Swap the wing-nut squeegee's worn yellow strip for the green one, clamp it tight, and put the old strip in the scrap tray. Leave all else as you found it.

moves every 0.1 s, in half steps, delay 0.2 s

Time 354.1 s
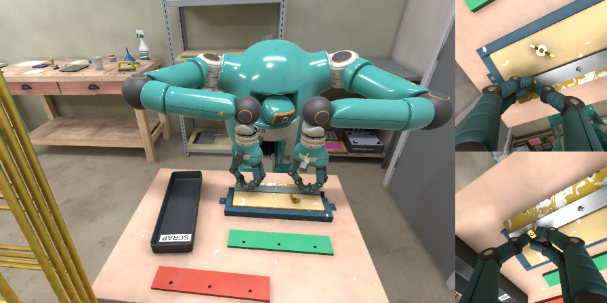C532 R511618395500600500590500456001t500490643i512512645m488504642e440551414 L553618389500600500411500545002t500511643i512496642m488488645e627565398

R507500500500410500500t500514494i500487495m500498499 L507500500499412498500i500503499
R507502500500410500500t500511495i500490496m500499500e503498498 L507500500497412499500t500487494m500512496
R508502502500410500500t500509496i500492497m500501500 L507502500498410501500t500488494i500501499m500511496
R507502503498418501500t500507497i500493497m500502501 L506502501500416500500t500489496i500501500m500510497
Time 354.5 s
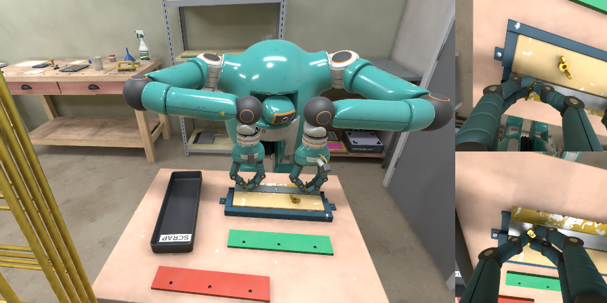C532 R512618394500600500597500523001t500490644i512512646m488504642e440552414 L554618389500600500402500479001t500511644i512497642m488488645e627566399

R506502501500448500500t500506498i500494498m500503501 L506500501500450500500t500491496i500501500
Rt500505498i500494498m500503501 L503502501500484500500i500500501m500509497
L503502501t500492496m500508497
Rt500505498i500494498m500502501 Lt500494497i500499500m500506498
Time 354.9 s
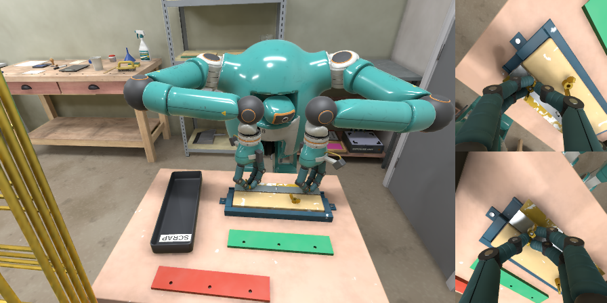C532 R512618394500600500576500565003t500489644i512513646m488506643e441552413 L555618389499600500423500436002t500511644i512496643m488487646e628567399

R503500501t500504499i500496499 Lt500496498i500499500m500504499
R503488501501500497500t500501500i500499500m500499500 Lt500498500m500502500
R504476502t500499500i500501500m500500499 Lt500501500m500499500
R507472507501500497500t500498500i500502500m500501500 Lt500501500i500498500m500498500
R511476514t500497499i500504500m500504500 Lt500503499i500497500m500496499
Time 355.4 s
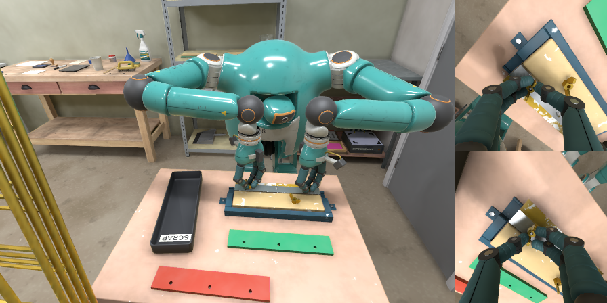C532 R513617395500600501576499565005t500488645i512513646m488508644e441551413 L555618389500600500423500436004t500512644i512495643m488487646e628567399

R519486526t500493500i500508500m500509501 Lt500504500i500495500m500495500
R527496538t500488500i500511500m500515502 Lt500513500i500484502m500488500
R528506539t500489501m500514502 Lt500513501i500483503m500491501
R523512533t500492501i500507501m500511502 Lt500510501i500485503m500493501
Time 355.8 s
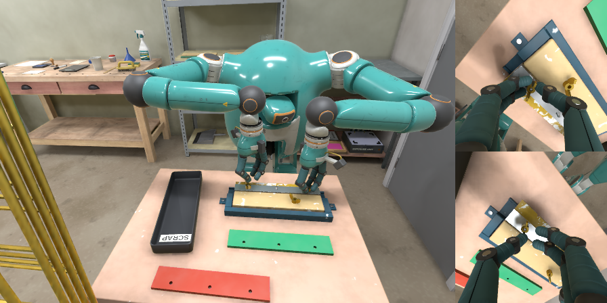C532 R515612398502600501576498565011t500485645i512516646m488510644e442549413 L555618389500600500423500436009t500515644i512493643m488484645e629567399

R514522517e512506492 Lt500504501
R502528506t500498500 L503500501i500496501
R487520501 L523498502501498497500m500499500
R472510501m500501500 L543496508502498496500
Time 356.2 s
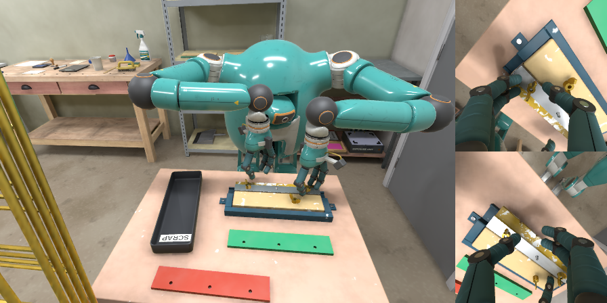C532 R520615405501600501576499565034t500474646i512525647m488524646e445550411 L555618389500600500423500436034t500527645i512476646m488475647e629567399

R465504487 L547498522i500499500
R465502468 L540500536
R488500453t500497501 L513502546t500498499
R518500450 L480502546
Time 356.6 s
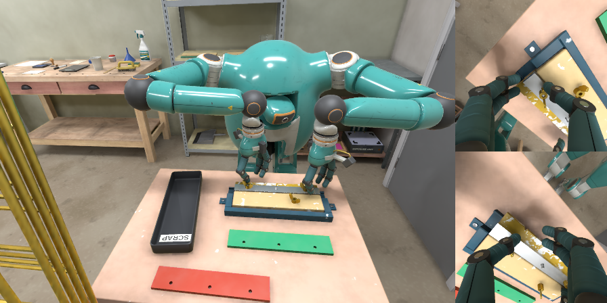C532 R515618404502600501576498565034t500475645i512526647m488525646e441551413 L562617392501600501424501435037t500529646i512475647m488474647e635567402

R545500471t500496501 L456502524t500498499
R556500502 L447500496
R539498532 L462498467
R511500550t500502500 L487500451
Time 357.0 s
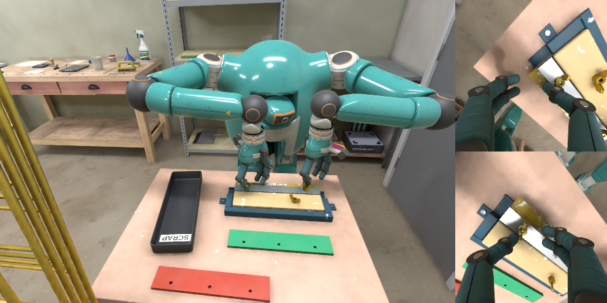C532 R518618396501600501576498565038t500471646i512526647m488526646e444552411 L560618400501600501424502435034t500526645i512474647m488474647e633568401

R480500546t500503500e477492512 L520500454t500502501
R456500528t500504499e458490523 L547500470t500502501
R450500497t500503499e455494527 L553500504t500501501
R459502467e469498518 L542500535
